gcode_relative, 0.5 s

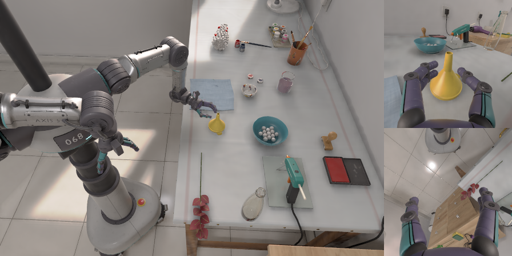R 273 38 323, 0 0 -100, 0 100 0, 83, tips 0 -50 96, 8 49 97, -8 49 97. L 182 477 64, 97 22 -9, 22 -98 0, 28, tips 0 19 96, 8 -19 97, -8 -19 97. Camera 629 -45 869, -44 41 -80, 67 74 0

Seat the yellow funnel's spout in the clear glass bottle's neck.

T2 G91 G1 X20.9 Y5.0 Z-7.1 A0.0 B0.0 C0.0 S28.5
